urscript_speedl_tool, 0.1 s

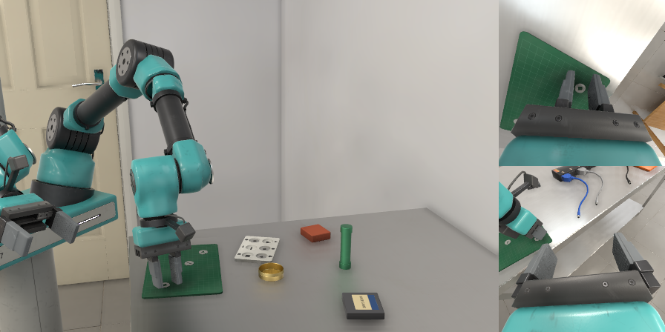R -352 385 892, 80 35 -49, -45 -18 -87, 94. L -163 499 953, 11 96 -24, -90 0 -43, 25. Camera 1375, 0 28 96, 100 2 0

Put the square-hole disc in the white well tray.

speedl(in_tool([0.000, 0.000, 0.000, 0.00, 0.00, 0.00]), a=5) # right
rq_move(0) # right
speedl(in_tool([-0.016, 0.007, 0.028, 0.00, 0.00, 0.00]), a=5) # left
rq_move(186) # left
